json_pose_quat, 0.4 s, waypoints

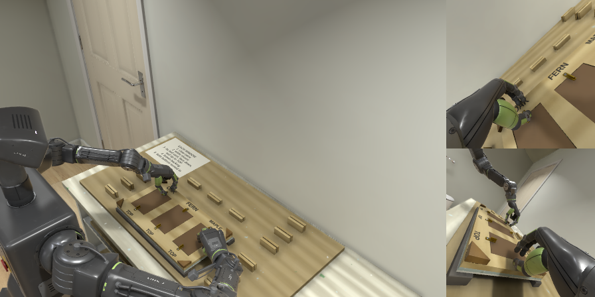R 472 -145 917, 23 58 -78, 29 72 62, 11, tips 15 34 124, 24 60 126, 6 60 125, -10 40 66, -21 39 59. L 555 175 912, 10 -5 -99, -98 19 -11, 21, tips 23 -30 124, 24 -66 125, 6 -66 126, -10 -40 66, -22 -39 60. Base. Camera -116 -915 1977, 55 62 -57, 74 -67 -2
{"right": {"position": [0.472, -0.145, 0.917], "rotation": [0.062, 0.180, 0.926, 0.325], "gripper": 0.011, "thumb": [0.015, 0.034, 0.124], "index": [0.024, 0.060, 0.126], "middle": [0.006, 0.060, 0.125], "ring": [-0.010, 0.040, 0.066], "little": [-0.021, 0.039, 0.059]}, "left": {"position": [0.555, 0.175, 0.912], "rotation": [0.025, -0.634, 0.772, -0.050], "gripper": 0.021, "thumb": [0.023, -0.030, 0.124], "index": [0.024, -0.066, 0.125], "middle": [0.006, -0.066, 0.126], "ring": [-0.010, -0.040, 0.066], "little": [-0.022, -0.039, 0.060]}, "base": [0.000, 0.000, 0.000]}

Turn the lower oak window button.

{"right": {"position": [0.472, -0.145, 0.915], "rotation": [0.062, 0.181, 0.927, 0.323], "gripper": 0.019, "thumb": [0.014, 0.027, 0.126], "little": [-0.021, 0.039, 0.060]}, "left": {"position": [0.557, 0.172, 0.923], "rotation": [0.027, -0.634, 0.771, -0.046], "gripper": 0.033, "thumb": [0.010, -0.018, 0.125], "index": [0.023, -0.066, 0.125], "little": [-0.021, -0.039, 0.060]}, "base": [0.000, 0.000, 0.001]}
